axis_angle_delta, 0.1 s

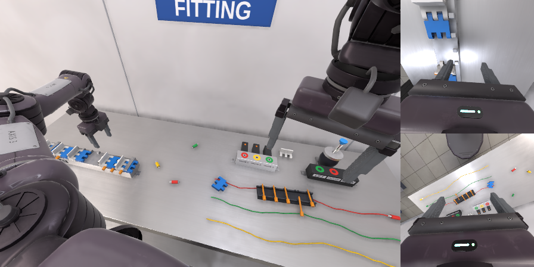R 372 14 444, 0 -1 -100, 0 100 -1, 110. L 320 735 105, 0 0 -100, 96 26 0, 68. Base. Camera 117 60 670, 60 41 -69, 57 -82 1

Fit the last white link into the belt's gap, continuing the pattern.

right position: 0.4 -0.6 -0.1; rotation: 0.87 0.46 -0.15 0.3
left position: 0.3 -0.4 0.2; rotation: 0.77 0.63 -0.07 0.4
base: 2.0 -2.8 -5.8
